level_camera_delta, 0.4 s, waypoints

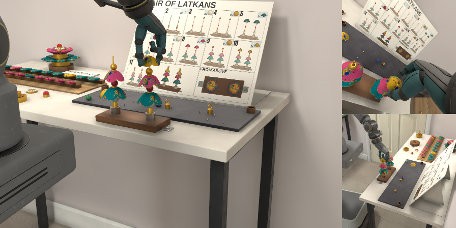R -48 190 961, -8 99 -8, 71 11 69, 23, tips 13 13 104, 13 62 105, 5 37 60. Camera 344, 0 31 95, 100 0 0

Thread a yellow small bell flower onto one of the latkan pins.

R501509500500500500485t500502500i500498499m500500501
